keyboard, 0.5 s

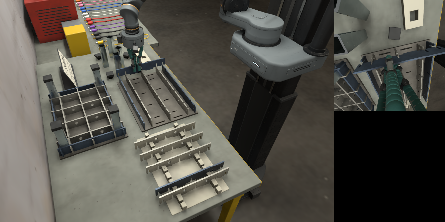R -155 709 1044, 0 100 -1, 58 0 82, 11. Base. Camera 783, 0 70 72, 100 0 0

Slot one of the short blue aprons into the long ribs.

> f25 x11
